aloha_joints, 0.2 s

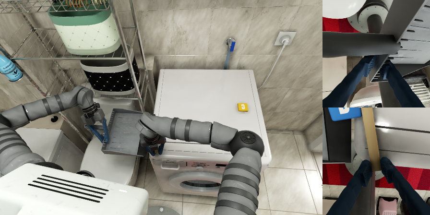R joints 83 3 -98 104 -130 100 34, 372 96 37, 0 0 -100, 59 -81 1, 16. L joints 52 81 -71 109 -99 98 15, 325 366 24, -34 -43 -84, 45 -86 26, 2. Camera 88 -157 923, 48 32 -82, 44 -89 -9
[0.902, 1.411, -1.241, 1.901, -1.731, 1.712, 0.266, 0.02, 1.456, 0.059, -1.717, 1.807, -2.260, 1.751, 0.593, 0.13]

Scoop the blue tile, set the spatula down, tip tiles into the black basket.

[0.900, 1.416, -1.239, 1.903, -1.724, 1.704, 0.262, 0.00, 1.437, 0.002, -1.705, 1.797, -2.281, 1.768, 0.694, 0.00]
